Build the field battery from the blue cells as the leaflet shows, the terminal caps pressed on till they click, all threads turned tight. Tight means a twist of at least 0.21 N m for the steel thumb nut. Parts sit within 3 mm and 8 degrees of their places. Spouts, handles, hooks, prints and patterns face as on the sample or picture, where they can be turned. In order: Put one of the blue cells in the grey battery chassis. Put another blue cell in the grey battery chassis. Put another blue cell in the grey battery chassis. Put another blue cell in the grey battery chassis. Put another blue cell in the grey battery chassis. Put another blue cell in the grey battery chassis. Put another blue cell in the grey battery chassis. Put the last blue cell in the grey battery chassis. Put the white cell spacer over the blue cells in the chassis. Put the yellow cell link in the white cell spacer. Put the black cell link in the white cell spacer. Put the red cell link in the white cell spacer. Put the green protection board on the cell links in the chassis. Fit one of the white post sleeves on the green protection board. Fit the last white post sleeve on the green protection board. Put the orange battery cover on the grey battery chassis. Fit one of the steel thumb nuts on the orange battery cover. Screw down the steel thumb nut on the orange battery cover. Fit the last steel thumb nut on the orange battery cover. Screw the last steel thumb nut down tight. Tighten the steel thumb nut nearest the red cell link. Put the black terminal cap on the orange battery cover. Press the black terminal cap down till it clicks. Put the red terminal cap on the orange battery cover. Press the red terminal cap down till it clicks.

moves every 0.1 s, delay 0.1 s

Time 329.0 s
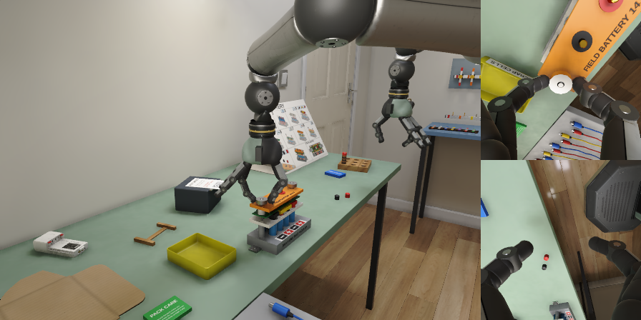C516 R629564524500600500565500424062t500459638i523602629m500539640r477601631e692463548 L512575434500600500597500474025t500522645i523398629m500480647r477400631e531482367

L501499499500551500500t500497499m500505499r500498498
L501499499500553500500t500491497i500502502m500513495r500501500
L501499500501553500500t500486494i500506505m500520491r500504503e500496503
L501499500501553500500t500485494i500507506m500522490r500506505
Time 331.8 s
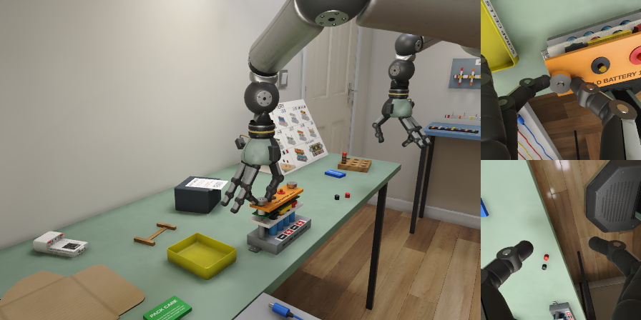C516 R629564524500600500565500424062t500459638i523602629m500539640r477601631e692462548 L512575434500600501588499547020t500519645i523414642m500481647r477413641e532475369

hold
hold
hold
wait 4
L502497500500503500500t500492498i500499499m500512496
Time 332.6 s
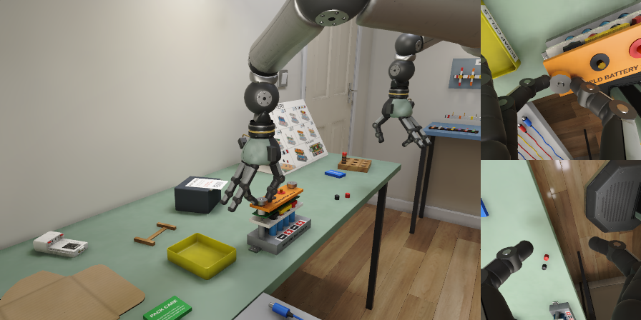C516 R629564524500600500565500424062t500459638i523602629m500539640r477601631e692462548 L512575434501600500590499543020t500519645i523413642m500481647r477413641e532475369

L502497500500506500500t500499500i500499500m500501500r500499500
L502498499500506500500t500501500m500499500
L502498499500504500500
L501498500500501500500t500501499m500500499
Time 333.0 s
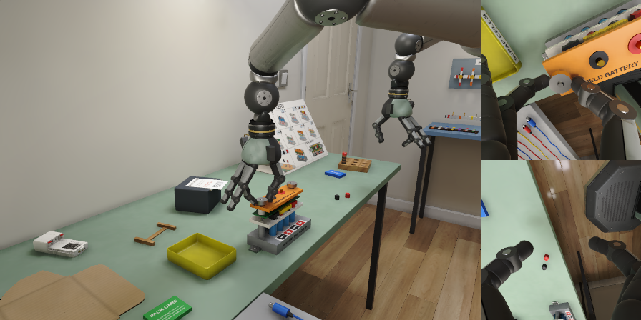C516 R629564524500600500565500424062t500459638i523602629m500539640r477601631e692462548 L512575434501600500593499537023t500521645i523414642m500480647r477413641e532475369

L501499500500494500500t500501499m500500499
L501499500500475500500t500505499m500496499e500498502
L501499499500456500500t500505500i500492494m500495500r500492494
L502498500499447500500i500489492m500496500r500489492
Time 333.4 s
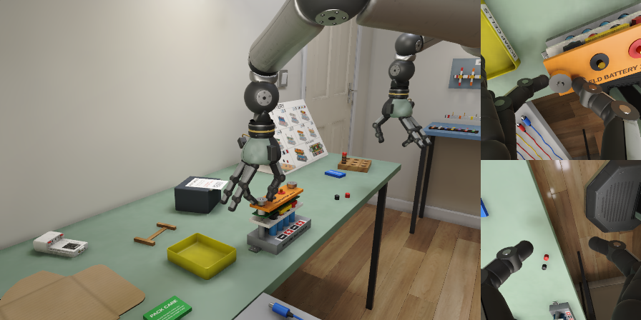C516 R629564524500600500565500424062t500459638i523602629m500539640r477601631e692462548 L512575434501600500586499551026t500522645i523413641m500479646r477413641e532474369

L502499500499446500500i500489492r500489492
L501499500499446501500i500491493r500491493
L501499499499446500500i500494495e499502502
L502499500500446500500r500497497
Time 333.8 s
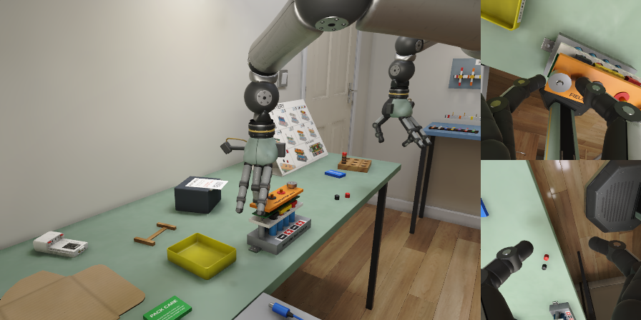C516 R629564524500600500565500424062t500459638i523602629m500539640r477601631e692463548 L512575434501600500522500598034t500526645i523401633m500475646r477401632e531477369

L501499500500446500500
L501499499499446500500i500499499r500498498
L501499500499447500500r500496497e499501503
L502499500499446500500r500497497
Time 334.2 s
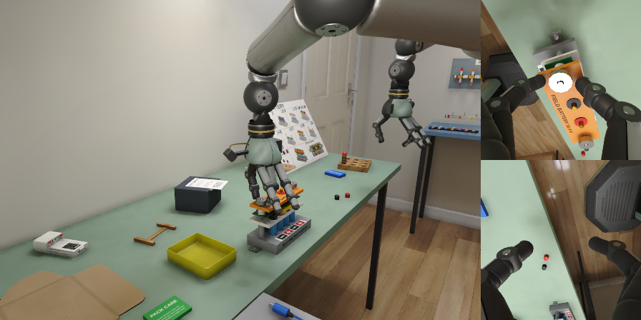C516 R629564524500600500565500424062t500459638i523602629m500539640r477601631e692462548 L512575434501600500444500583034t500526645i523398630m500475646r477400632e531479368

L502498500499446500500
L502499500499446500500
L501499500500447501500e500501500
L501499500500447501500
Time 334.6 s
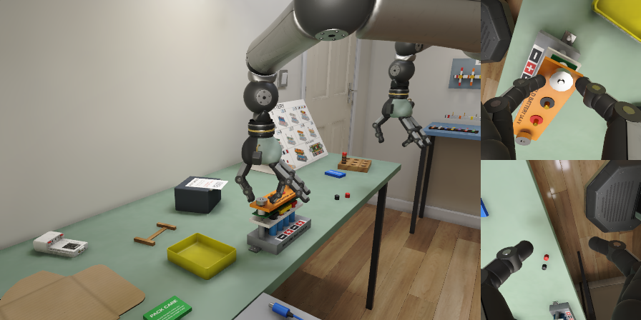C516 R629564524500600500565500424062t500459638i523602629m500539640r477601631e692462548 L512575434501600500403501525034t500526645i523398630m500475646r477398629e531480368

L501498500500446500500
L501499499499446499500
L501499499499446500500
L502499500499446500500e499501502
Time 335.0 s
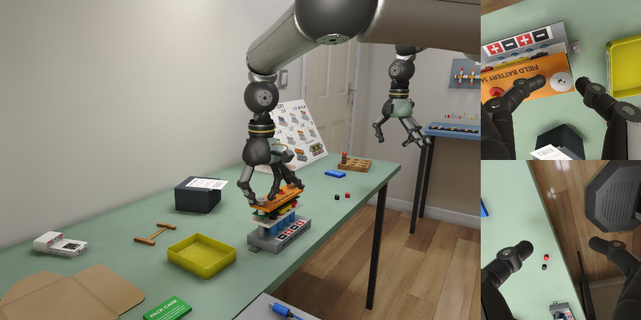C516 R629564524500600500565500424062t500459638i523602629m500539640r477601631e692462548 L512575434501600501421501438034t500526645i523398629m500475646r477398629e531481367

L502499500500446500500
L502499500500446500500e500496502
L501499500499446500500
L501498501499446500500e499498505
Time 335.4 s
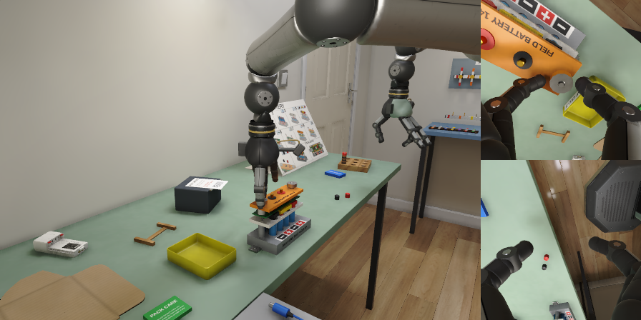C516 R629564524500600500565500424062t500459638i523602629m500539640r477601631e692462548 L512575434501600501492501400034t500526645i523398629m500475646r477398629e531481367

L502499500499446500500
L502499499500446500500
L501499499500446500500
L501499500499446501500e499502504
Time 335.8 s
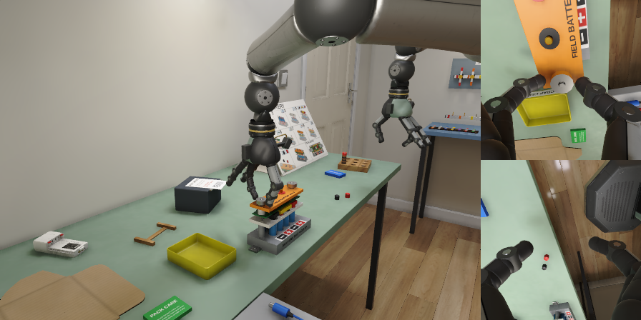C516 R629564524500600500565500424062t500459638i523602629m500539640r477601631e692462548 L512575434501600501567500426034t500526645i523398629m500475646r477398629e531482367

L501499500499450500500
L501498500500469500500
L501498500500489500500
L502499500
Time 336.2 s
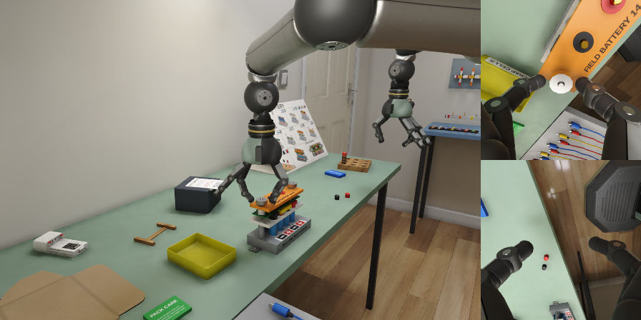C516 R629564524500600500565500424062t500459638i523602629m500539640r477601631e692463548 L512575434501600501599499484034t500526645i523398629m500475646r477398629e531483367

hold
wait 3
L502500500
hold
hold
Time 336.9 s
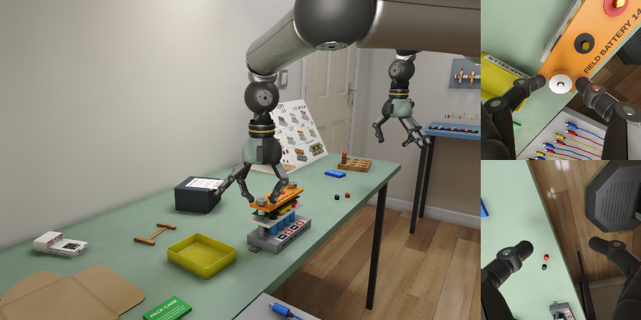C516 R629564524500600500565500424062t500459638i523602629m500539640r477601631e692463548 L512575434501600500599499486034t500526645i523398629m500475646r477398629e531483367

hold
L501499499t500497500m500503500
L501498499500501501500t500495500m500505500
L501498499500502501500
L501499499500502500500t500495500m500505500
Lt500495500m500505500
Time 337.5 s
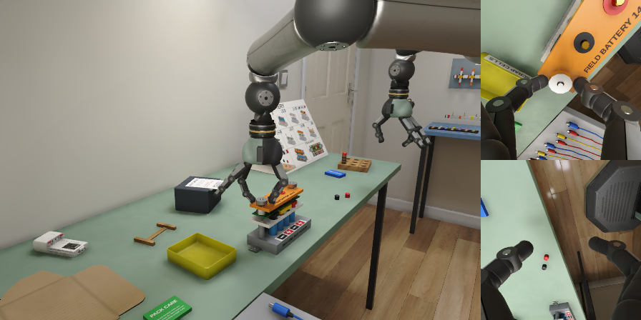C516 R629564524500600500565500424062t500459638i523602629m500539640r477601631e692463548 L512575434500600500599500484027t500523645i523398629m500478646r477398629e531483367

L501499499500501500500t500495500
L501499500500502500500t500495498m500508497r500501501
L501499500500502500500t500484493i500504503m500525489r500504504
L501499500500502500500t500474487i500506505m500538478r500506505
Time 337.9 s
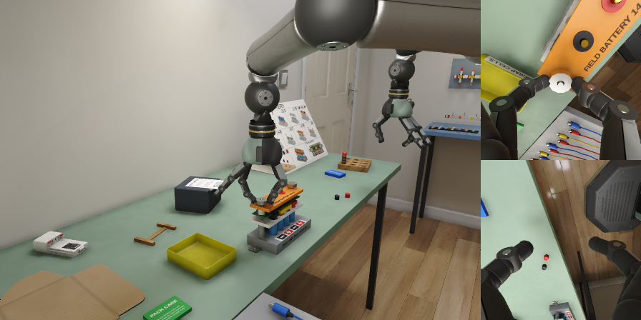C516 R629564524500600500565500424062t500459638i523602629m500539640r477601631e692463548 L512575434500600500598500482023t500521645i523398629m500480647r477398629e531483367

L501499499500504500500t500472485i500506505m500541475r500506505
L501499499500509500500t500471485i500506505m500541475r500506505
L501498500500517500500i500506505r500506505
L501498500501529500500i500507505r500507505e500495503
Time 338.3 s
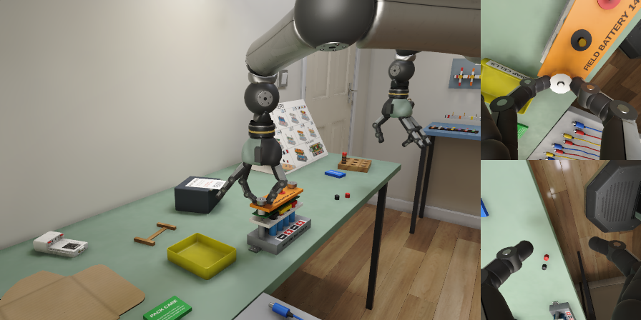C516 R629564524500600500565500424062t500459638i523602629m500539640r477601631e692463548 L512575434501600500597500477019t500519644i523403634m500482646r477403634e531483367

L501498500501540500500i500507505
L501498500501544501500
L501498500500545500500i500504503r500505503
L501498500500545500500
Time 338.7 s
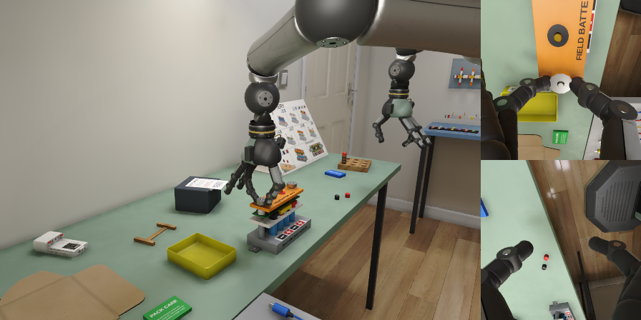C516 R629564524500600500565500424062t500459638i523602629m500539640r477601631e692463548 L512575434500600501569501428019t500519644i523411640m500482646r477411639e532482366

L501499500501545500500i500501500r500505503e499497503
L501498500501545500500i500499499r500504502
L501499500500546500500
L501498500500546501500e499497504
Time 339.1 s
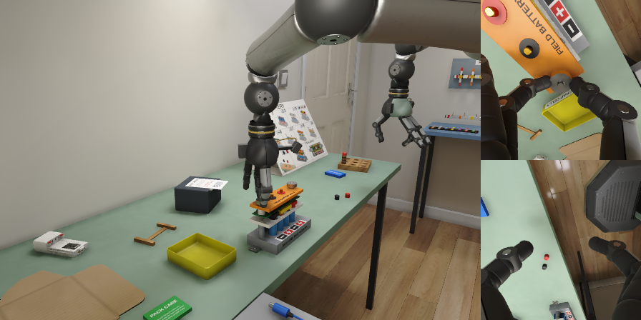C516 R629563524500600500565500424062t500459638i523602629m500539640r477601631e691462548 L512575434501600501507501400019t500519644i523415643m500482646r477415642e531481367

L501498500501545500500t500472486r500503501
L501498500501545500500
L501498500500546500500r500503501e499496504
L501498500500546501500r500503501
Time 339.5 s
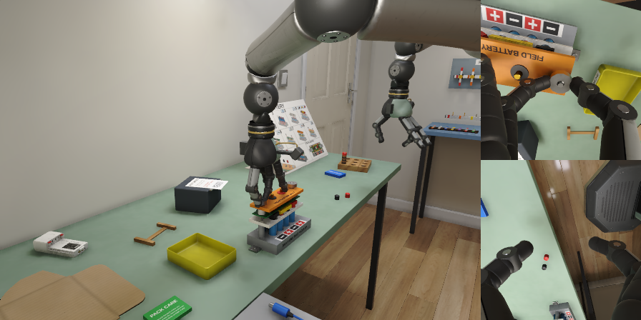C516 R629564524500600500565500424062t500459638i523602629m500539640r477601631e691462548 L512575434501600501449502414019t500519644i523416643m500482646r477418644e531480367

L501498500501546500500
L501498500501545500500e500495504
L501498500500546500500
L502498500500546501500
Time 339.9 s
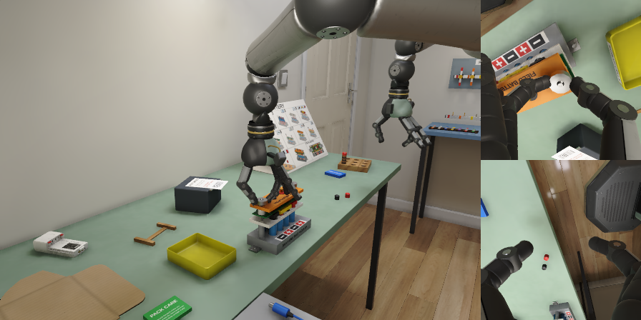C516 R629564524500600500565500424062t500459638i523602629m500539640r477601631e692462548 L512575434501600501403502475019t500519644i523416643m500482646r477422645e531479367

L502498500501546500500
L502498500501546500500e500494504
L502498500500546500500
L502498500500545501500
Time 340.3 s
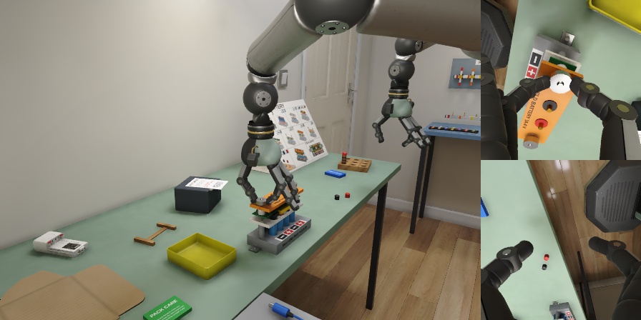C516 R629564524500600500565500424062t500459638i523602629m500539640r477601631e692463548 L512575434502600501406501535019t500519644i523416643m500482646r477422645e532477368

L502498500501545500500
L502498499501546500500
L501498499500545500500e499495506
L502499500500492500500
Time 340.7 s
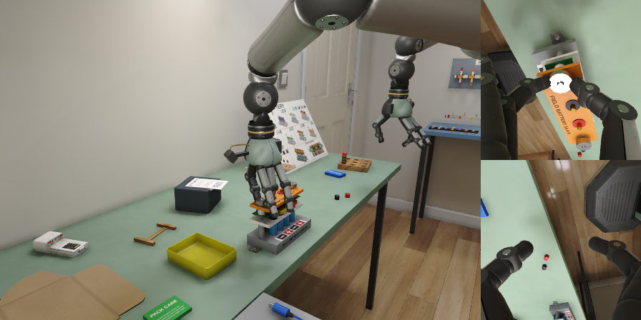C516 R629564524500600500565500424062t500459638i523602629m500539640r477601631e692463548 L512575434501600501457500590019t500519644i523416643m500482646r477422645e532476368

L502499500
hold
hold
hold
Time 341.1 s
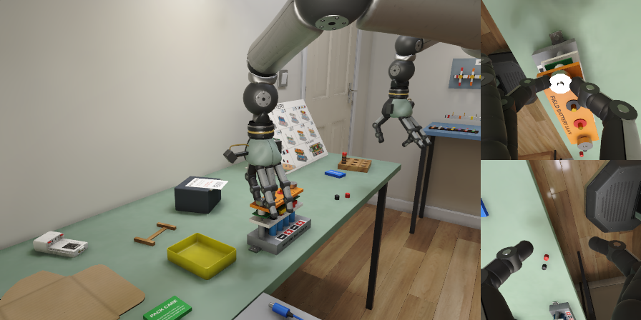C516 R629564524500600500565500424062t500459638i523602629m500539640r477601631e692462548 L512575434501600501451500587019t500519644i523416643m500482646r477422645e532476369

L502498500500513500500
L502498500500524500500
L502499500501518500500
hold
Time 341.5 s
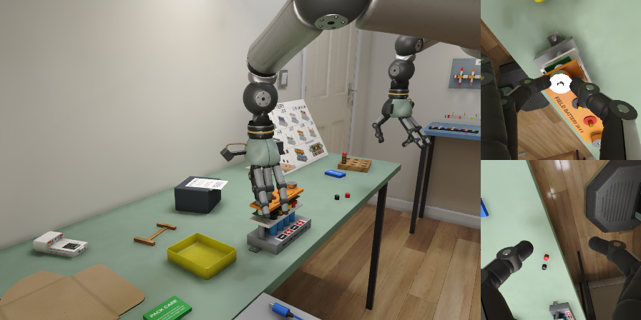C516 R629564524500600500565500424062t500459638i523602629m500539640r477601631e692462548 L512575434502600500468500595019t500519644i523416643m500482646r477422645e531476369

hold
hold
Lt500478490i500496498m500533483
Lt500492497i500499499m500512496
Lt500501500i500501500m500500501
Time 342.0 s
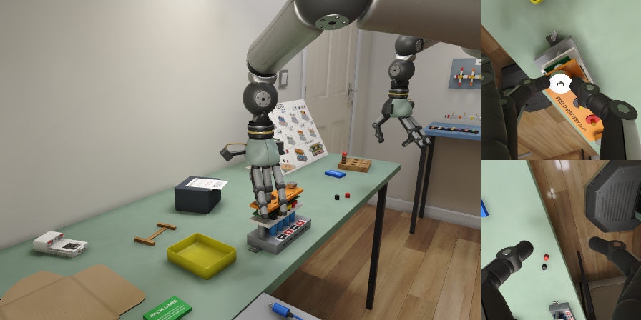C516 R629564524500600500565500424062t500459638i523602629m500539640r477601631e692462548 L512575434502600501472500596019t500519644i523416643m500482646r477422645e532476368

Li500501501m500499500
Lt500501500
Lm500500499
Lt500503500i500498499m500498500r500495498
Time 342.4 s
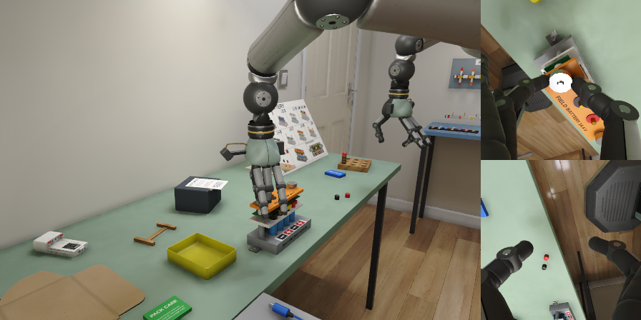C516 R629564524500600500565500424062t500459638i523602629m500539640r477601631e692462548 L512575434502600501473500596024t500521644i523415643m500479646r477422645e532476368

Lt500507500i500492495m500494500r500489494
Lt500508500i500491494m500493500r500484491
Lt500505500i500488491m500495500r500484490
Lm500498500r500486490
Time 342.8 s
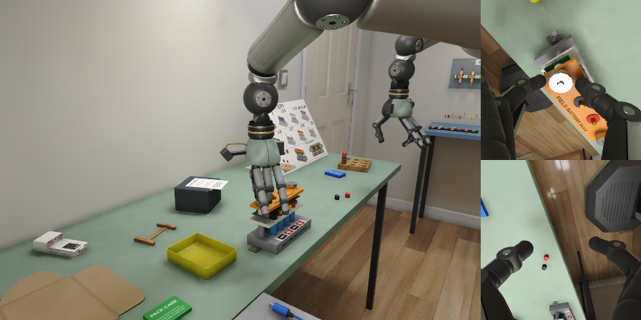C516 R629564524500600500565500424062t500459638i523602629m500539640r477601631e692462548 L512575434502600501473500596035t500527645i523409638m500474646r477410639e532476368

Li500495496r500491493
L501497500i500496497r500494495
L501489500500499501500i500496497
L502482500500496501500
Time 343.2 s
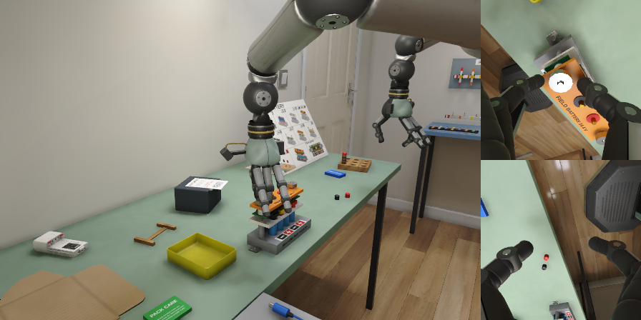C516 R629564524500600500565500424062t500459638i523602629m500539640r477601631e692462548 L512575434502600501473500596037t500528645i523403634m500473646r477399630e532476368

L503482501499485500500i500496496r500499499
L504487503499474500500
L505490505500469500500i500496496e500496505
L506492506500468500500i500498498e500495505
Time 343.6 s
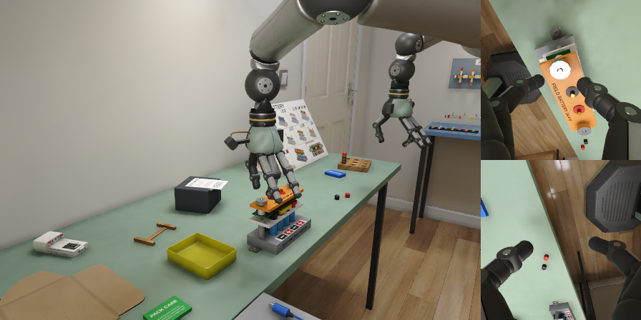C516 R629564524500600500565500424062t500459638i523602629m500539640r477601631e692462548 L513569435501600501453500588037t500528645i523402633m500473646r477398629e532475368

L507493507500468500500i500495496
L508494508500468501500
L509496508499468501500
L508497509499468500500
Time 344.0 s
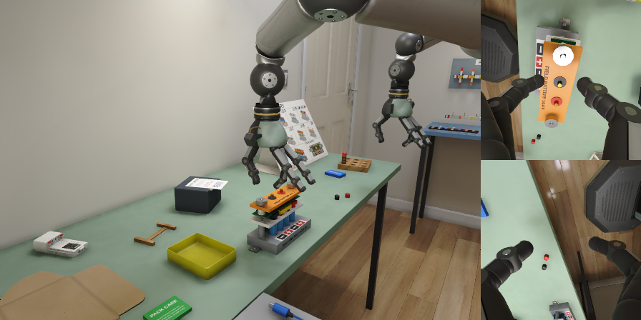C516 R629564524500600500565500424062t500459638i523602629m500539640r477601631e692463548 L515566438500600501417499555037t500528645i523401632m500473646r477398629e532474369

L508497509500468500500i500498498
L508497509500468500500
L509498508500468500500e498498510
L509498508500469500500i500498498e499496511
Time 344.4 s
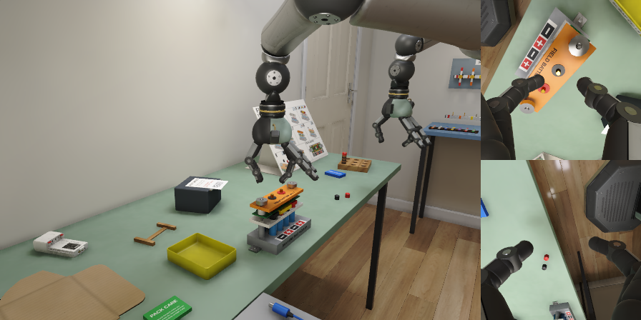C516 R629564524500600500565500424062t500459638i523602629m500539640r477601631e692463548 L519565442500600501400500503037t500528645i523399631m500473646r477398629e531474372

L508498509500469500500e499496511
L508498509500468500500i500497497e499495512
L508499509500468500500e499494512
L508499508500468500500e499497512
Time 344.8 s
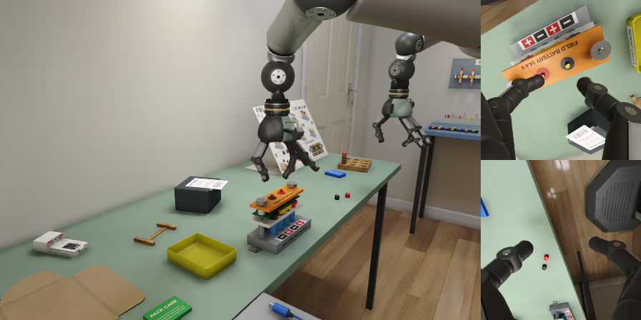C516 R629563524500600500565500424062t500459638i523602629m500539640r477601631e692463548 L522565446500600500410500457037t500528645i523399631m500473646r477398629e531472376

L508499508500468500500e499500511
L508499508500468500500
L508499508500468500500
L508499509500468500500e500493513
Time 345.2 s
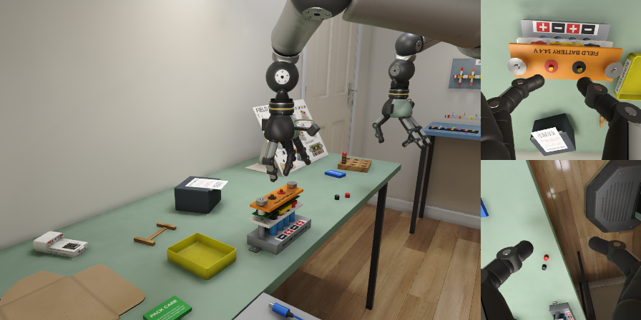C516 R629564524500600500565500424062t500459638i523602629m500539640r477601631e692463548 L525565450500600500441500419037t500528645i523399631m500473646r477398629e530472380

L509500509500468500500e501490514
L509500508500468500500
L509500508500468500500
L508500508500468500500
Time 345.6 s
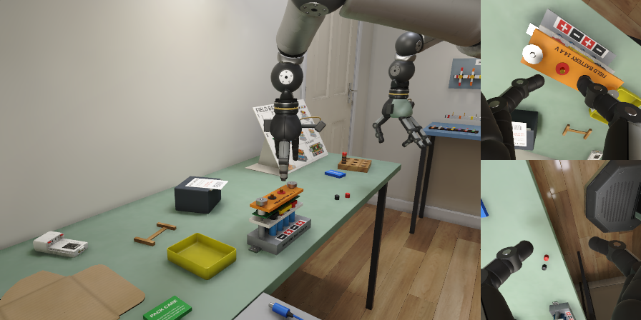C516 R629564524500600500565500424062t500459638i523602629m500539640r477601631e692463548 L528565454500600500486500401037t500528645i523399631m500473646r477398629e531470384

L508501508500468500500
L508501509500468500500e499502511
L507502509500468500500e501493514
L507502508500468500500e501494512
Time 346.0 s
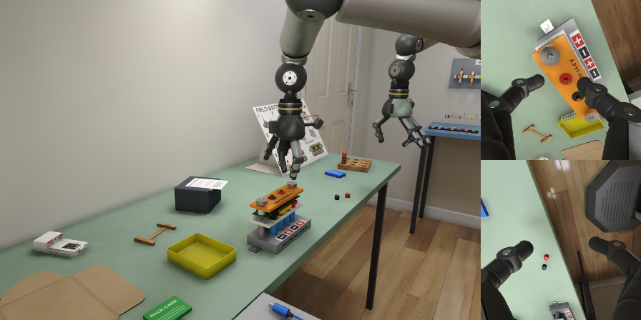C516 R629564524500600500565500424062t500459638i523602629m500539640r477601631e692463548 L531566458501600500534500406037t500528645i523399631m500473646r477398629e530471388

L508503507500469501500e500501511
L508505506500469500500e499506509
L506507506500469500500e499506509
L504510504500471500500
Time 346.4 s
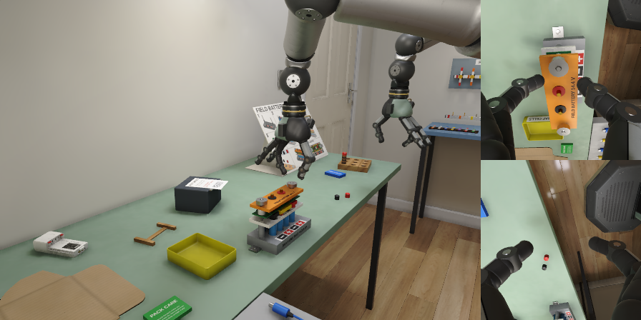C516 R629564524500600500565500424062t500459638i523602629m500539640r477601631e692463548 L534568461501600500574500432037t500528645i523399631m500473646r477398629e530470392

L502514501500482500500
L501517500
L501511499
hold
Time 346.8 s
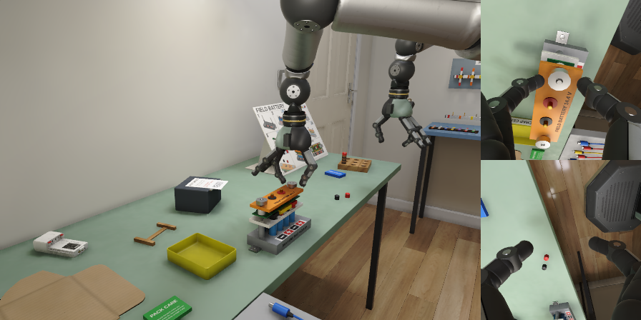C516 R629564524500600500565500424062t500459638i523602629m500539640r477601631e692463548 L535575462501600500587499450037t500528645i523399631m500473646r477398629e530474394

hold
hold
L501499500t500497500i500498498m500503500
L500499501500501501500t500496500m500504500
L500499501500502501500t500496500m500504500
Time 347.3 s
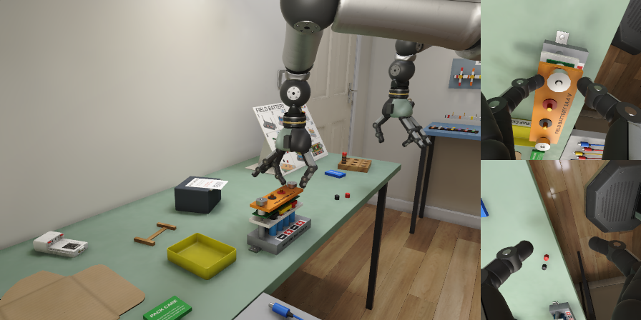C516 R629564524500600500565500424062t500459638i523602629m500539640r477601631e692463548 L535575462501600500587500450037t500528645i523400631m500473646r477398629e530475394

L501499500500502500500t500496500m500504500
Lt500496500m500504500
L501499500501501500500t500496500m500504500
L501499500500502500500t500496500m500504500
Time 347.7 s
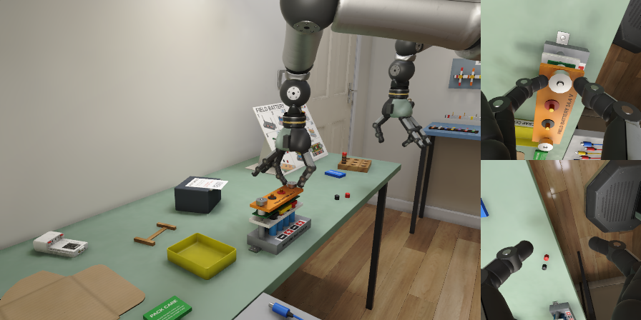C516 R629564524500600500565500424062t500459638i523602629m500539640r477601631e692463548 L534575463500600500585500448028t500523645i523400632m500478646r477398629e530475395

L501499499500502500500t500501500m500501500
L501500499500502500500t500491497i500499499m500516494r500503502
L501500499500504500500t500481492i500502501m500529486r500506505
L501499499500509500500t500474488i500505504m500538479r500506505
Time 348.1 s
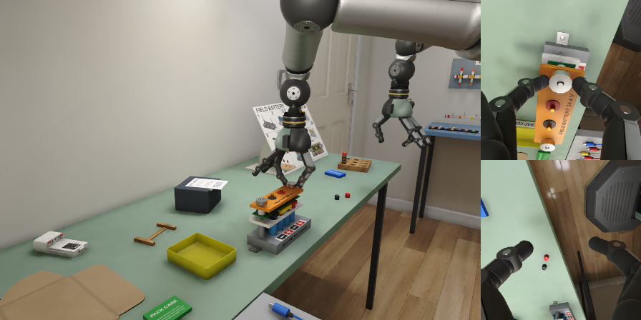C516 R629564524500600500565500424062t500459638i523602629m500539640r477601631e692463548 L534575463500600501584500446024t500522645i523400632m500480646r477398630e530475395

L501499499500517500500i500506505r500506505
L501499499500529500500t500474488i500505503m500537479r500506505e501495504
L501498500501540500500t500480492i500504503m500530485r500507505
L501499500501545500500t500486495i500504503m500522491r500507504
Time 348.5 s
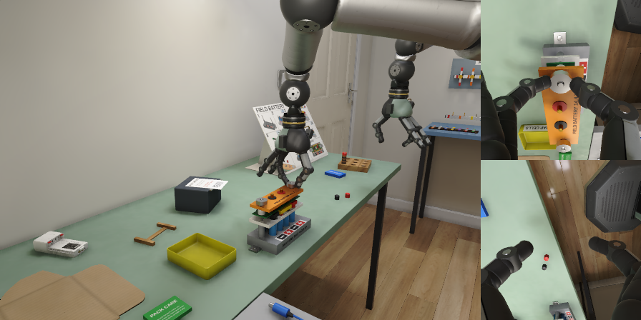C516 R629564524500600500565500424062t500459638i523602629m500539640r477601631e692463548 L534575463500600500566500425020t500519644i523408638m500482645r477405635e530474395

L501499500501546500500t500489496i500506504m500519493r500507504e502493505
L501499500500546500500i500502501r500507504
L501499500500546500500t500488496r500507504
L501499500500546499500i500499499r500507504
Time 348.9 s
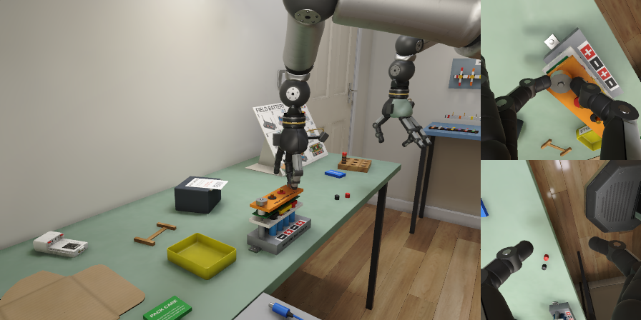C516 R629564524500600500565500424062t500459638i523602629m500539640r477601631e692463548 L534575463501600501513501401020t500520644i523413641m500482646r477413640e531471396

L501499500501545499500i500502501r500507503
L501499500501545500500e500501503
L501499500500546500500i500504502m500518493
L501499500500546500500t500484494m500523490
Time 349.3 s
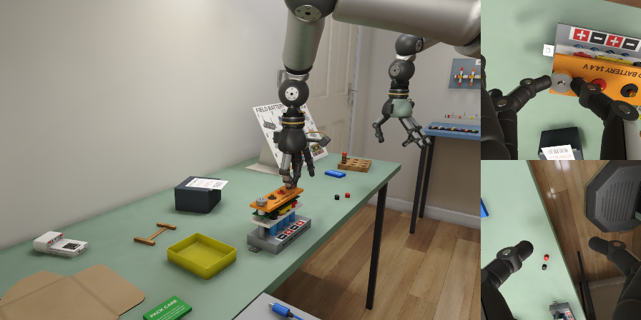C516 R629564524500600500565500424062t500459638i523602629m500539640r477601631e692463548 L534575463501600501439501421020t500520644i523414642m500482646r477421644e531470396

L501499500501546500500t500481492i500503501m500527487e500502502
L501499499501546500500t500478491i500503501m500531485
L501499499500546500500t500476489i500503501m500534482
L501499500500546500500t500474487i500504502m500538478
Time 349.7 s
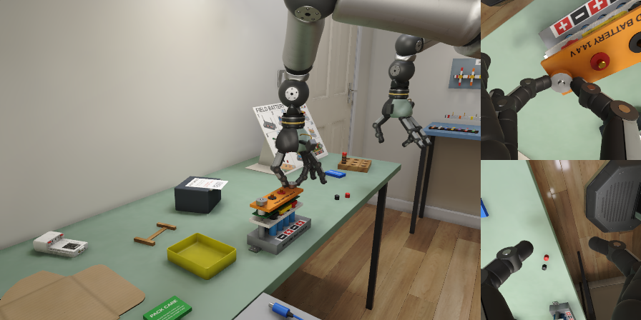C516 R629564524500600500565500424062t500459638i523602629m500539640r477601631e692463548 L534575463501600500402501478020t500520644i523418643m500483646r477422645e531470396

L502499500500544500500t500473486m500539476e499504502
L501499500500533500500
L501499500500522499500
L502498500501517500500
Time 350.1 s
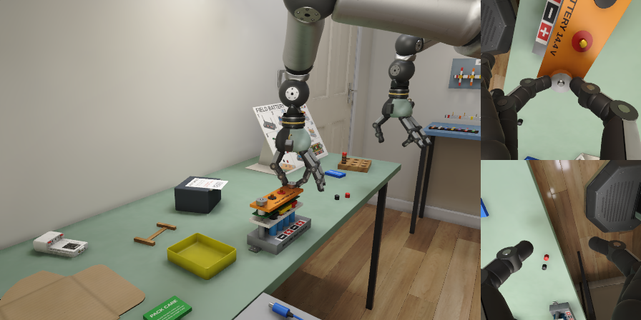C516 R629564524500600500565500424062t500459638i523602629m500539640r477601631e692463548 L534575463501600499407501538019t500519644i523422645m500482646r477422645e531470397

L502498500501515500500
L501499499500515500500
L501499500500516500500
L502498500500516500500
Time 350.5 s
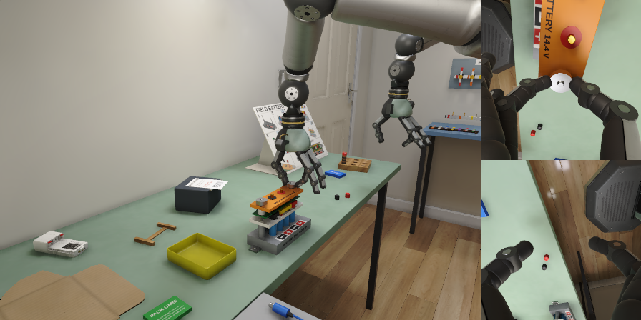C516 R629564524500600500565500424062t500459638i523602629m500539640r477601631e692463548 L534575463501600499419501558019t500519644i523422645m500482646r477422645e531470397

L502498500500516500500
L502499500500516500500e499504501
L501498500501515500500
L501498499501515500500
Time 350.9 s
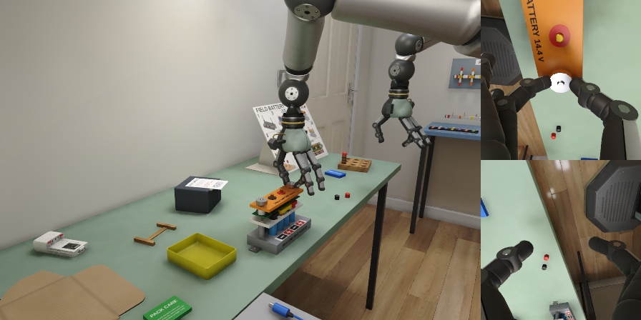C516 R629564524500600500565500424062t500459638i523602629m500539640r477601631e692463548 L534575463501600499435502576019t500519644i523422645m500482646r477422645e531470397

L501499500500499500500
hold
hold
hold
